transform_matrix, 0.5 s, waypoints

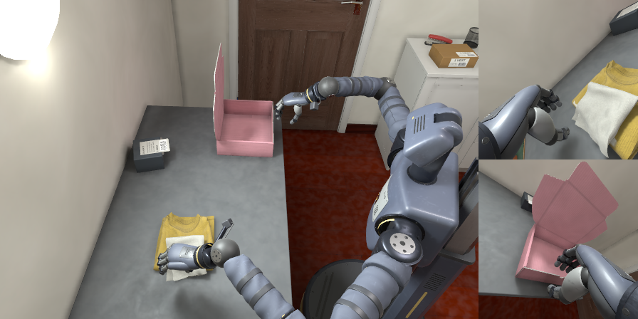R 524 -287 965, 17 0 -99, 98 1 17, 39, tips 15 20 124, 21 74 125, 4 74 125, -13 75 122, -28 76 109. L 622 412 902, 25 3 -97, -96 -11 -26, 44, tips 15 -17 124, 21 -76 125, 4 -76 125, -13 -77 122, -28 -79 110. Base. Camera 255 853 1879, 27 -66 -70, -92 -39 1
right matrix: -0.009 0.985 0.172 0.524 1.000 0.009 0.003 -0.287 0.002 0.172 -0.985 0.965; gripper: 0.039; thumb: 0.015 0.020 0.124; index: 0.021 0.074 0.125; middle: 0.004 0.074 0.125; ring: -0.013 0.075 0.122; little: -0.028 0.076 0.109
left matrix: 0.116 -0.960 0.255 0.622 -0.993 -0.112 0.029 0.412 0.001 -0.256 -0.967 0.902; gripper: 0.044; thumb: 0.015 -0.017 0.124; index: 0.021 -0.076 0.125; middle: 0.004 -0.076 0.125; ring: -0.013 -0.077 0.122; little: -0.028 -0.079 0.110
base: 0.000 0.000 0.000

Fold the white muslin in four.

right matrix: -0.009 0.985 0.173 0.524 1.000 0.009 0.003 -0.287 0.002 0.173 -0.985 0.965; index: 0.021 0.073 0.125; middle: 0.004 0.073 0.125
left matrix: -0.453 -0.810 0.372 0.614 -0.891 0.409 -0.195 0.415 0.006 -0.420 -0.907 0.900; gripper: 0.046; thumb: 0.015 -0.015 0.124; index: 0.021 -0.079 0.125; middle: 0.004 -0.078 0.125; ring: -0.013 -0.078 0.122; little: -0.028 -0.081 0.110
